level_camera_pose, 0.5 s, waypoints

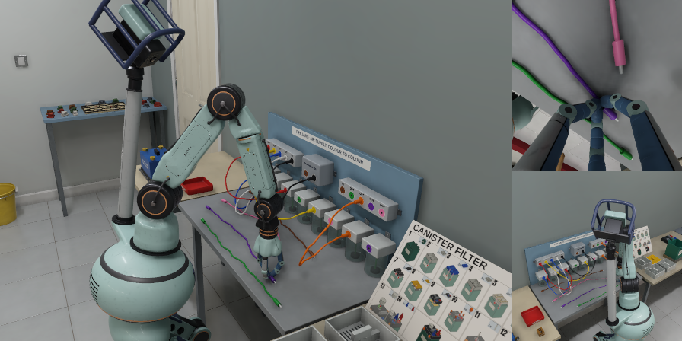R 41 858 1231, 0 100 1, 70 1 -72, 0, tips 0 0 145, 10 8 145, -7 4 143. Base. Camera 871, 0 37 93, 100 0 0
R510714558500600501570501428000t500500500i500500500m500500500 B500500500

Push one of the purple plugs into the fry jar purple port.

R510714558500600501570501428042t500530474i465478466m533481467
